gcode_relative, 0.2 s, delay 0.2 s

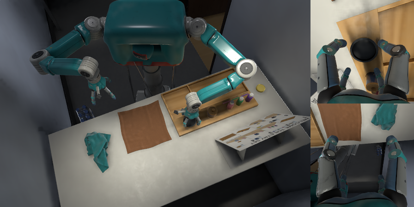R 372 -201 360, 1 1 -100, -43 -90 -1, 126, tips 0 -73 123, 72 0 123, 0 72 123, -72 0 123. L 391 263 91, 6 1 -100, -58 -81 -4, 92, tips 0 53 123, 53 0 123, 0 -53 123, -53 0 124. Base. Camera 909 164 1355, -43 -8 -90, -6 100 -6

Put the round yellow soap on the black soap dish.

T2 G91 G1 X-1.3 Y36.8 Z15.3 A0.0 B0.6 C0.0 S92.0
